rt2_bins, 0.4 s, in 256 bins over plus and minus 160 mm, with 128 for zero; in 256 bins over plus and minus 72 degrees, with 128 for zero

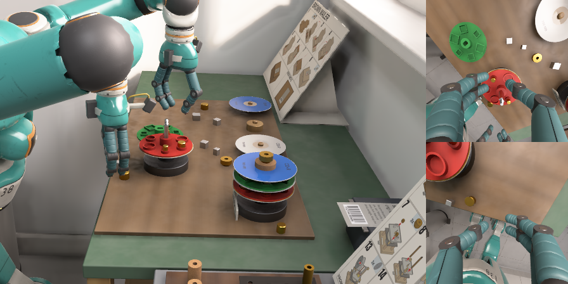R 333 19 80, 0 -1 -100, 45 -90 0, 28, tips 0 -23 146, 12 22 147, -12 22 146. L 430 209 138, -2 5 -100, 88 -48 -4, 28, tips 0 23 145, 12 -22 147, -12 -22 147. Base. Camera 571 -882 567, -5 90 -43, 100 7 5

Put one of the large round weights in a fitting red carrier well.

0 128 172 116 128 128 128 197 128 128 128 128 128 128 128 128 128 137 202 109 127 127 128 198 128 128 128 128 128 128 128 128 128 128 128 128
